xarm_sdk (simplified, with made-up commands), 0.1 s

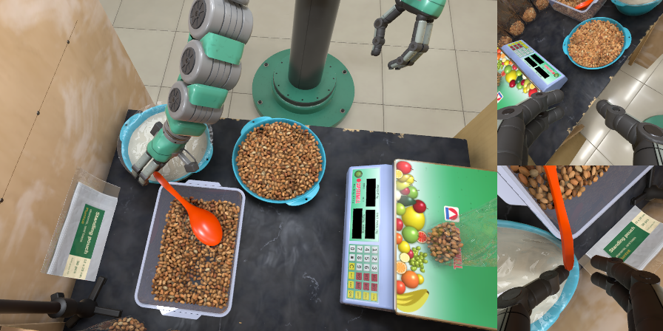R 859 -363 104, 34 -53 -77, 75 -34 56, 26, tips 0 -22 145, 12 21 147, -12 21 146. L 599 126 260, 50 -28 -82, -76 -60 -26, 39, tips 0 29 146, 12 -28 147, -12 -27 147. Camera 1116 -62 832, -38 -10 -92, -14 99 -4
right.set_servo_cartesian([859.3, -362.7, 104.3, 143.9, 16.8, 54.1])
right.set_gripper_position(173)
right.move_thumb(0.0, -22.0, 145.1)
right.move_index(11.5, 20.9, 146.7)
right.move_middle(-11.5, 20.6, 146.5)
left.set_servo_cartesian([599.5, 126.1, 260.1, -162.5, -30.7, -60.8])
left.set_gripper_position(263)
left.move_thumb(0.0, 28.6, 145.9)
left.move_index(11.5, -27.9, 146.7)
left.move_middle(-11.5, -27.3, 146.6)

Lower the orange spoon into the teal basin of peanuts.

right.set_servo_cartesian([860.1, -355.7, 99.3, 142.8, 15.6, 52.8])
right.set_gripper_position(152)
right.move_thumb(0.0, -21.0, 145.1)
right.move_index(11.5, 18.9, 146.7)
right.move_middle(-11.5, 18.6, 146.5)
left.set_servo_cartesian([599.5, 126.0, 260.1, -162.5, -30.7, -60.9])
left.move_thumb(0.0, 28.5, 145.9)
left.move_index(11.5, -27.7, 146.7)
left.move_middle(-11.5, -27.2, 146.7)
